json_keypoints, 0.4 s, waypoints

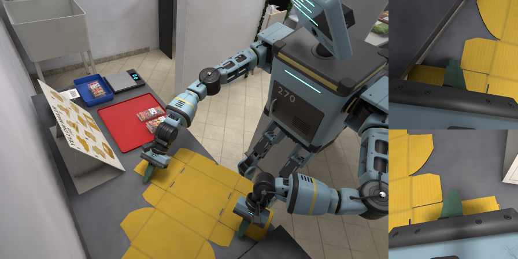R 766 -133 876, 64 30 -71, 42 -91 0, 0. L 589 244 884, 40 18 -90, 42 -91 0, 0. Base. Camera 972 370 1734, -45 -53 -72, -81 58 9
{"right": {"points": [689.1, -169.0, 960.1, 762.1, -124.3, 875.5, 770.5, -142.4, 875.5]}, "left": {"points": [541.2, 221.8, 992.2, 593.2, 234.6, 884.3, 584.7, 252.7, 884.3]}, "base": [0.0, 0.0, 0.000]}

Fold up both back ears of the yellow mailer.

{"right": {"points": [689.5, -169.6, 954.9, 762.3, -125.2, 869.8, 770.7, -143.5, 869.9]}, "left": {"points": [541.4, 221.8, 990.3, 593.2, 234.6, 882.3, 584.8, 252.7, 882.3]}, "base": [0.1, -0.1, 0.000]}
